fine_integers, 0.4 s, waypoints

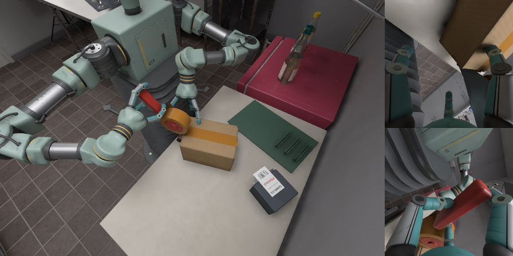R 240 -201 287, -29 95 -10, 74 29 61, 65, tips 0 2 130, 45 39 146, -52 29 146. L 312 -90 126, 20 -42 -89, 96 -12 27, 142, tips 0 83 146, 71 -41 147, -71 -41 146. Base. Camera 661 -438 754, -37 41 -83, 79 61 -6
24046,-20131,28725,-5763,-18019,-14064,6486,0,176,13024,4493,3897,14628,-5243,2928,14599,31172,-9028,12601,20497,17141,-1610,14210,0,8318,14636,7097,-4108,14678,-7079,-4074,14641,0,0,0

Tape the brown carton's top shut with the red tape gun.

23073,-20801,28740,-5497,-18156,-14329,6455,0,1806,11345,4300,2137,14732,-5223,1604,14583,30883,-8948,11688,20805,17566,-2065,13345,0,6340,15215,7085,-4113,14684,-7115,-4085,14626,-6,1,2
